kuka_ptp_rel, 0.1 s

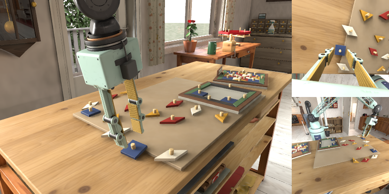R joints -58 55 68 -6 68 57, 545 756 901, -1 -21 -98, 6 -98 21, 56. Torso joints 84. Camera 152 1122 1198, 63 -70 -35, -75 -67 -2

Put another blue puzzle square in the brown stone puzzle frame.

PTP_REL {A1 0.02, A2 0.01, A3 0.54, A4 -0.03, A5 -0.61, A6 0.06}
GRIP(27.9)
